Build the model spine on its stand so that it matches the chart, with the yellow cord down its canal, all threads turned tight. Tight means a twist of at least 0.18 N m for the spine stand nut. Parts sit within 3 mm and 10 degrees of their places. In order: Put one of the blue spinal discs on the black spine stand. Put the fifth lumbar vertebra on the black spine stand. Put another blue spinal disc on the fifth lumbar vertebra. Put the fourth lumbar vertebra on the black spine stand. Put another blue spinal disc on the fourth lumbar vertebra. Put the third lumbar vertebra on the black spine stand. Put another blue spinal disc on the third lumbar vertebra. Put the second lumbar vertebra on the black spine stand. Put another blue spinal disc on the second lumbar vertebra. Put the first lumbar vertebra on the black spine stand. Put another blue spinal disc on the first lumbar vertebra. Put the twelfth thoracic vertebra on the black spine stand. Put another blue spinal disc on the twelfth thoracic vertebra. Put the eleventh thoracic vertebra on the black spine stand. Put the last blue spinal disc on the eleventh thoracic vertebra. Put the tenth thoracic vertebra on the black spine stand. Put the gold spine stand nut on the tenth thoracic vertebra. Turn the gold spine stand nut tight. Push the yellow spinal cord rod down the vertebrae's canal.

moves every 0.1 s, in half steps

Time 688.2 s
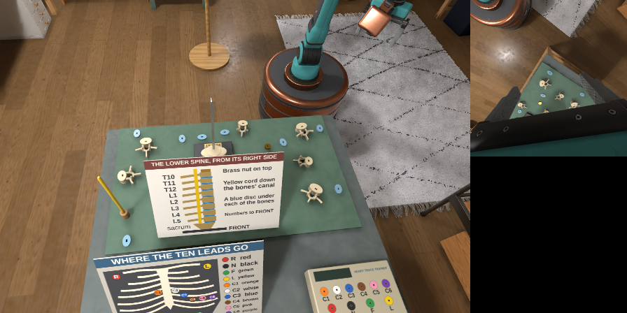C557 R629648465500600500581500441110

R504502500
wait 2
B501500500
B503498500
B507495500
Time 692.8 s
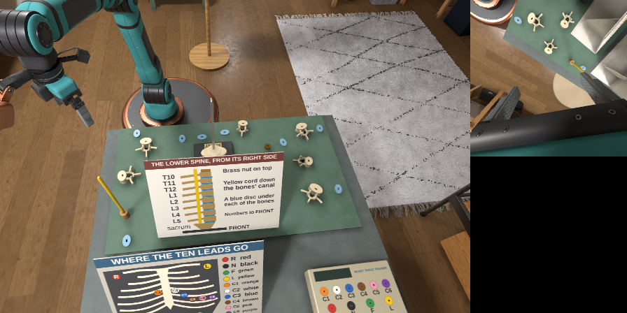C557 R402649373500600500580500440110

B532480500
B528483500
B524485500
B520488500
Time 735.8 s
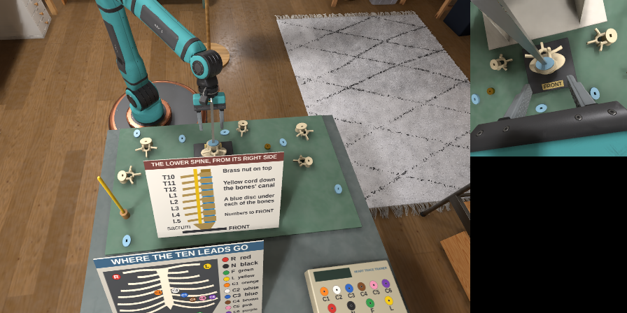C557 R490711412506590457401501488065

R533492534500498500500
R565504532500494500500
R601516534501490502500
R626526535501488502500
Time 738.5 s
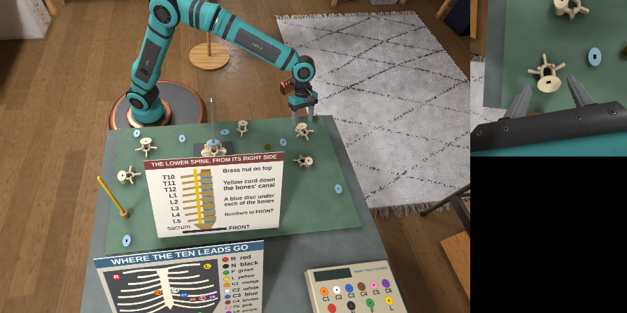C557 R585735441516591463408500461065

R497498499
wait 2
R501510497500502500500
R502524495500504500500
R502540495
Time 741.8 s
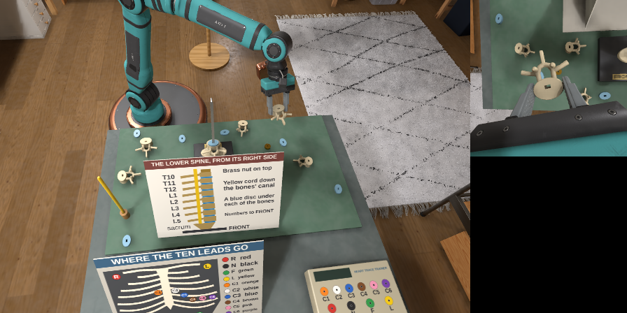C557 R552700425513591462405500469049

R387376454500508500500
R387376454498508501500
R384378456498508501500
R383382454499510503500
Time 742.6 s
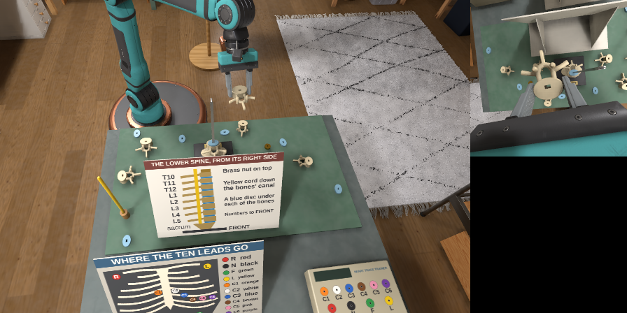C557 R511661408509591461402500478049

R391448462500514500500
R406470468501512502500
R428486476498512501500
R450500487
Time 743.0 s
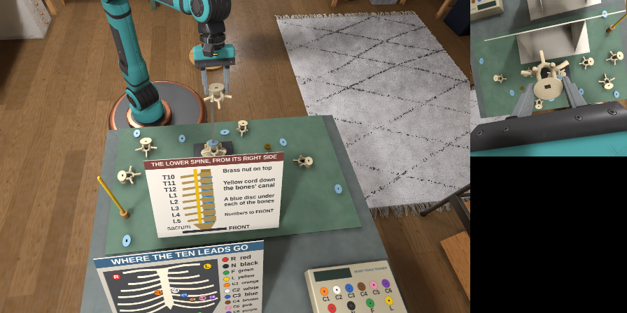C557 R495655402506592460401500485049

R472504495498506501500
R487504499
hold
hold
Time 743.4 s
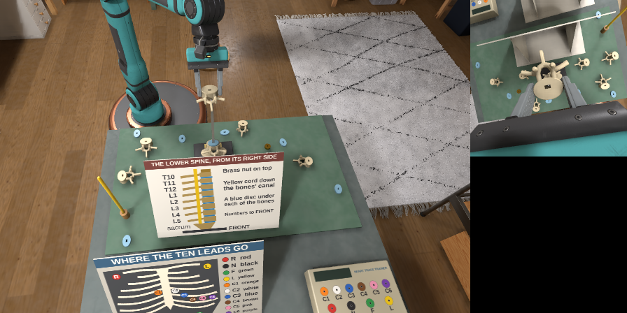C557 R491656401505591460401500488049

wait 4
R502496505
hold
hold
R500498504
hold
hold
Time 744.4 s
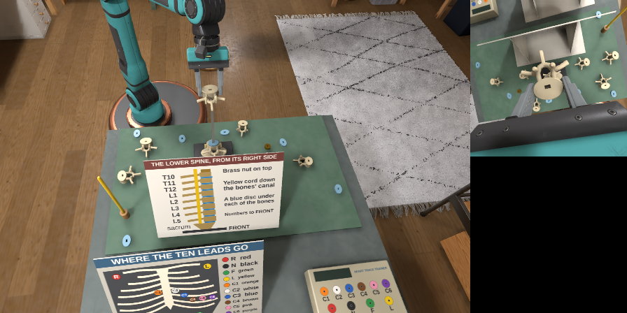C557 R491656401505591460401500488049

R501500502503502501500
R504502500504504500500
R504506500
R505510502
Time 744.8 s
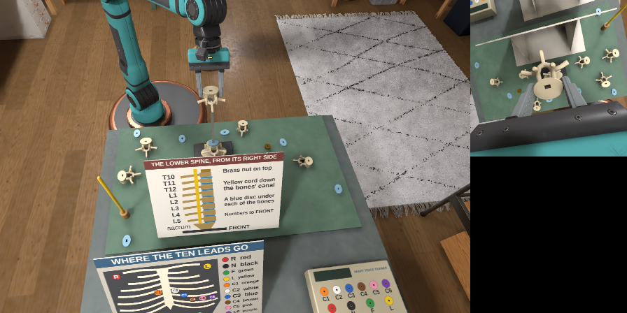C557 R492656401504592462401500489049

R502514504
R500516504
R499520503
R499524503
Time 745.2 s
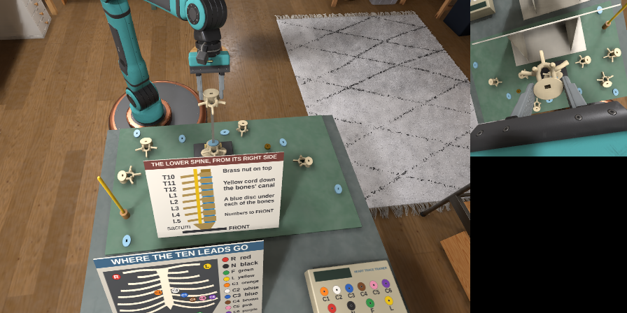C557 R492660401504592462401500489049

R499532503
R500538504497500499500
R500552504496500500500
R500568504
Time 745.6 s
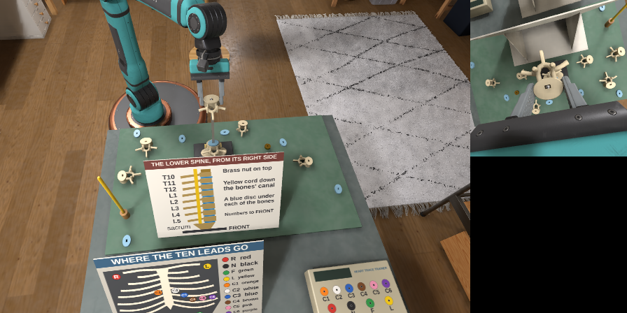C557 R492667401504592460401500490049

R500584504497500499500
R499594503
R499598503
R500600504
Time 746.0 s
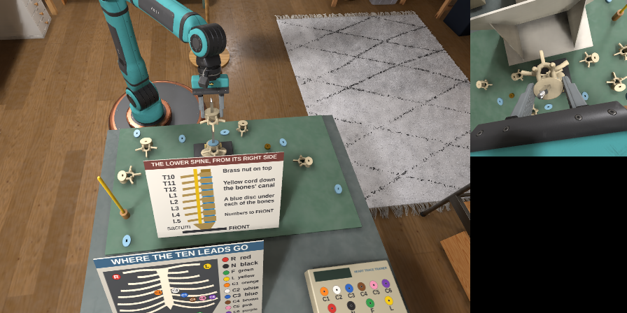C557 R492682401505591460401500490049

R500600504
R500600504
R500600504
R499598503
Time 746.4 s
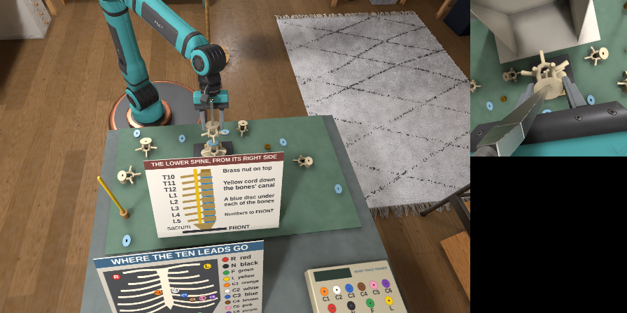C557 R492699401505591460401500490049

R499592503
R499584503
R500564504
R500546504
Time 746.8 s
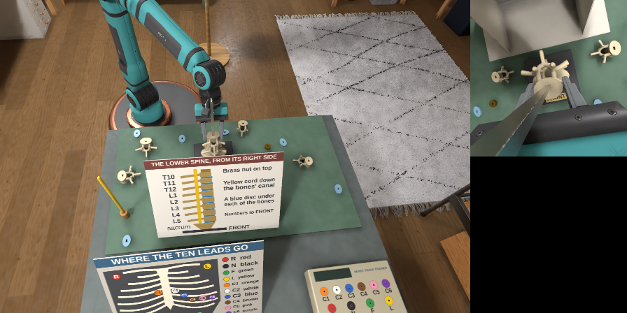C557 R492713401504591460401500490049

R500526504
R501514502
R501506502
hold
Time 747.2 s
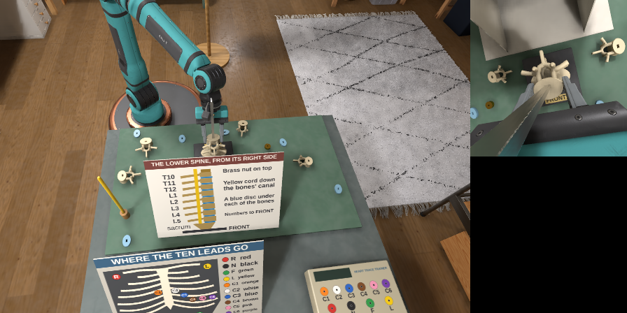C557 R492716401504591460401500490049

hold
hold
R500496504499500498514
hold
hold
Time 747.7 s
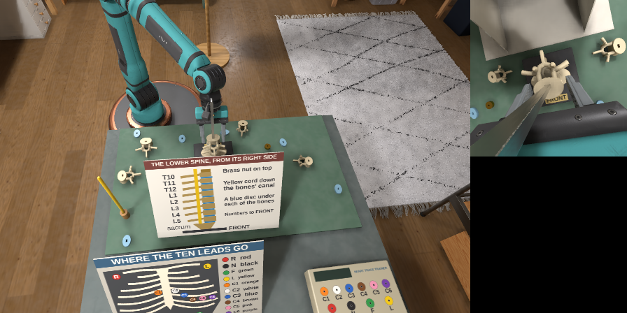C557 R492716401505591460401501490063

R499498503
R499498503
R499494507
R497490517
R495480533
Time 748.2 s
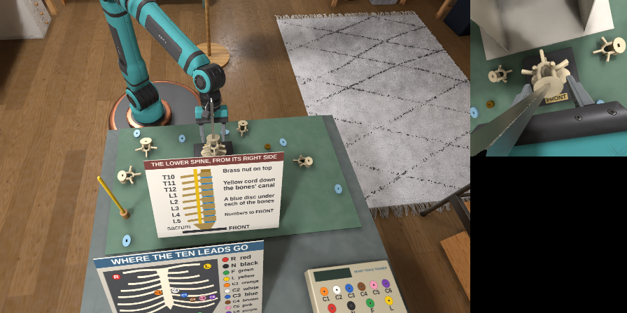C557 R492715402505591460401501490063

R492472550
R492462565
R490454575
R491458568
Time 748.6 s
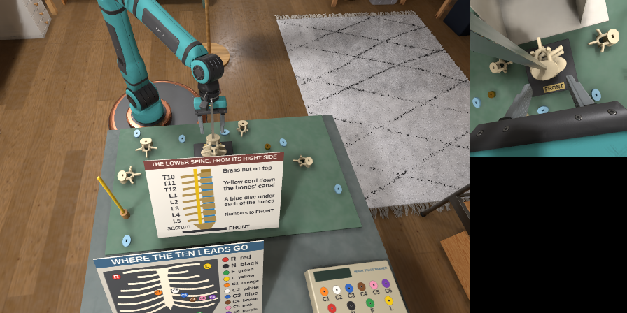C557 R491711411505592461401501490063

R487472550498502501500
R473488537498512501500
R449500528500524500500
R414516523498542501500
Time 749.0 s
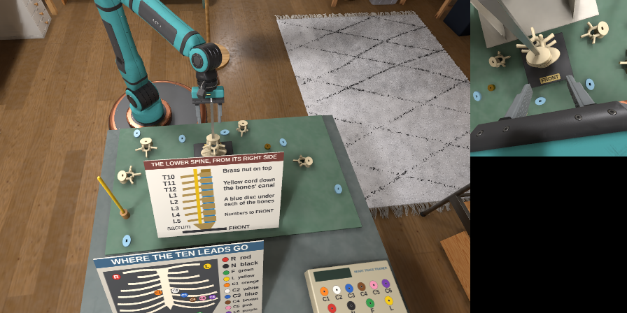C557 R487708417503591459400501495063

R385530521498558501500
R362542521498570501500
R350548522498578501500
R343550522499580503500
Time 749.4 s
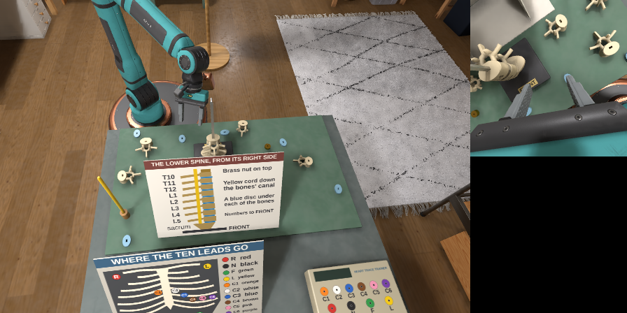C557 R467714420489591460404501529063

R342550525499582503500
R341548528499582503500
R340548530499582503500
R343546531499582503500
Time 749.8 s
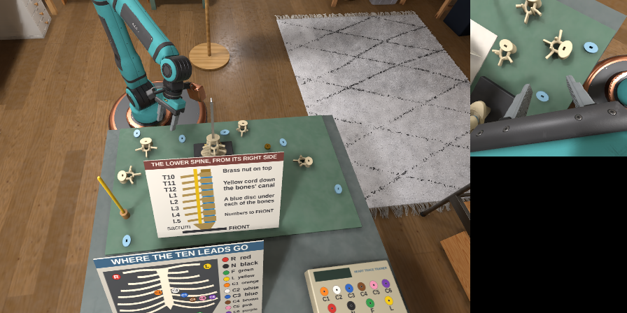C557 R441722424472591469427501569063

R347542532500580504500
R361538528500574504500
R377536525500568504500
R400532521501556502500
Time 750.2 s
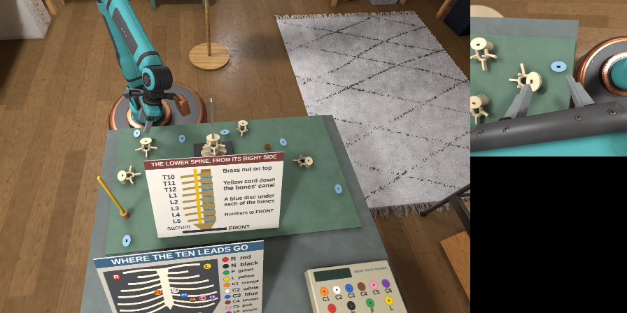C557 R418729428460590484462500593063

R422528518501544502500
R448522512501530502500
R470518507501518502500
R486510504
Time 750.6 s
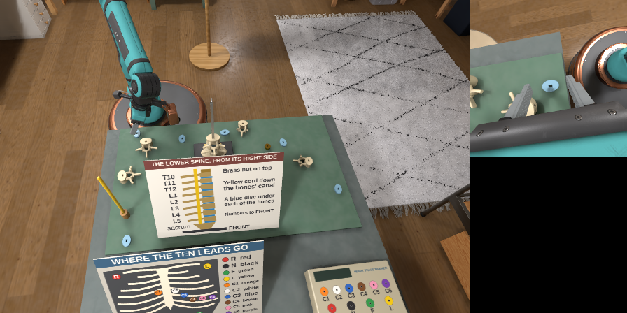C557 R407734430457590493483500598063

hold
hold
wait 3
R500500500
R502500499
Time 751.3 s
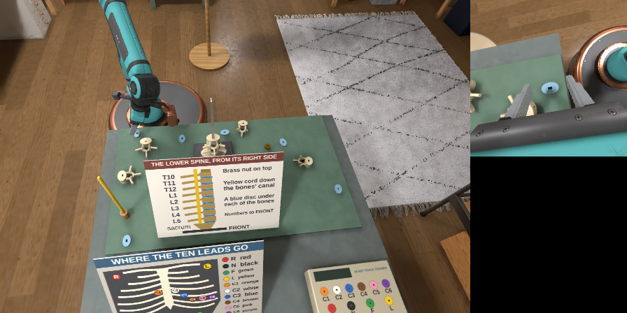C557 R407734430457590493484499599063

hold
hold
hold
R501506502498500501493
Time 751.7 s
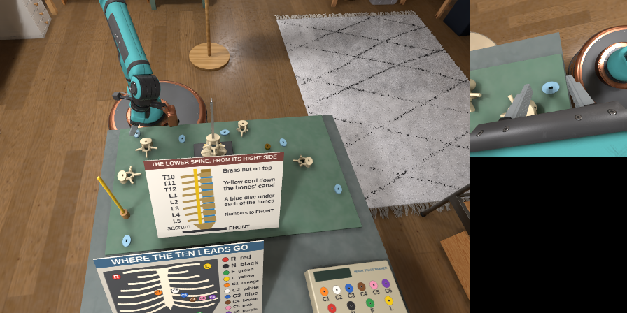C557 R407735430457590493484499599063

R503516501
R503530501
R503540501500500500500
R501542502
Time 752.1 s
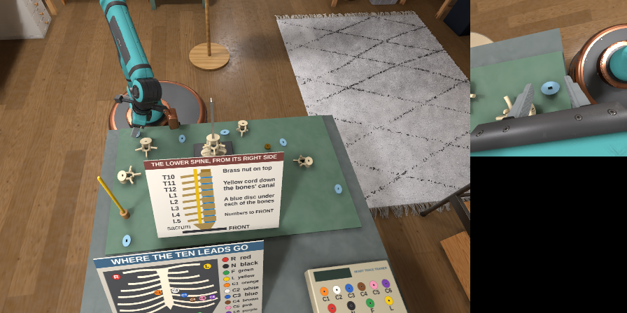C557 R407740430456590493484500599056

R501538502
R501528502
R501518502
R501510502
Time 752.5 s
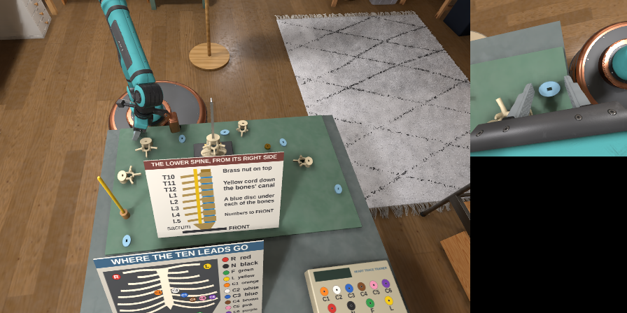C557 R407745430456590493484500599056

hold
hold
hold
R501496502500500500480
hold
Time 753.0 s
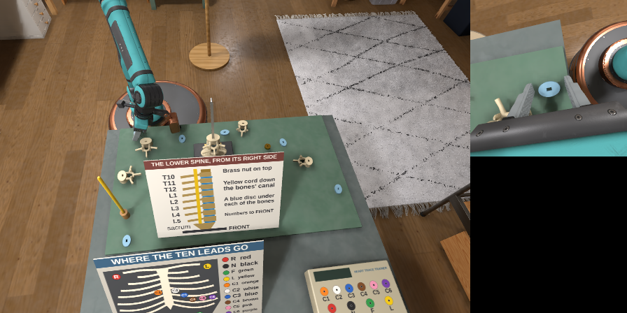C557 R407745430457590493484500599051

hold
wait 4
R499488503
R503472501500498500500
R512444497500492500500
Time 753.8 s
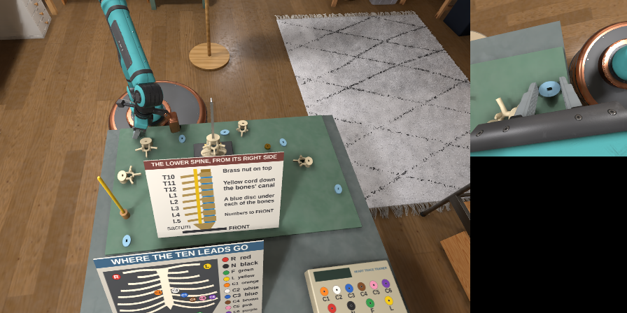C557 R407744430457590493484500599040

R527416492500482500500
R551390481500466500500
R574372473500452500500
R592364465500442500500
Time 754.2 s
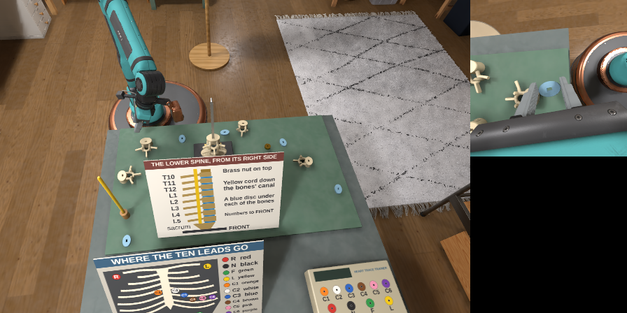C557 R414728427458590487469500595040

R602362463500436500500
R608364462500434500500
R611364463500434500500
R611366463499434498500
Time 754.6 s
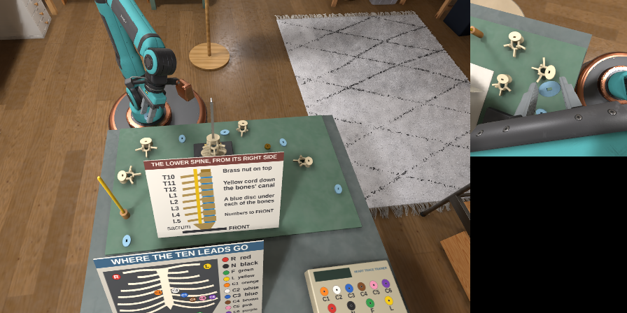C557 R428709422464590475441499580040

R611366463499436498500
R613366464497438499500
R615366463498440501500
R618368464498442501500
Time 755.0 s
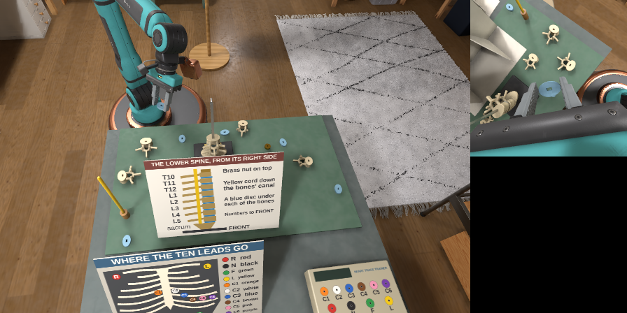C557 R449685415478590463414500551040

R619372462500442500500
R624378459500442500500
R628388458499444498500
R627406456497448499500
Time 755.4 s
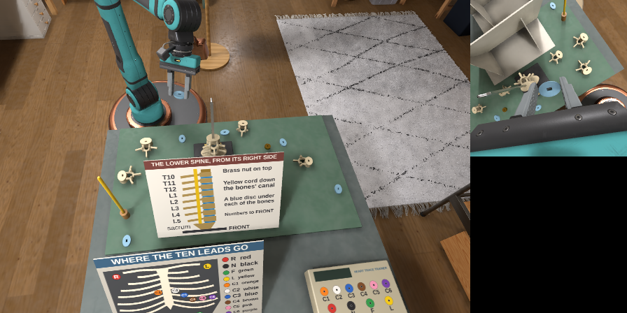C557 R468665409490590458402499521040

R621428456497452499500
R605452461497458499500
R588474467500464500500
R564492476499476498500
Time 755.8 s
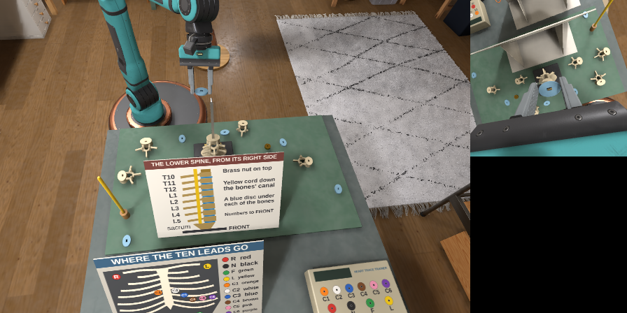C557 R486655402501590456400499496040

R540504486499484498500
R519506494
hold
hold
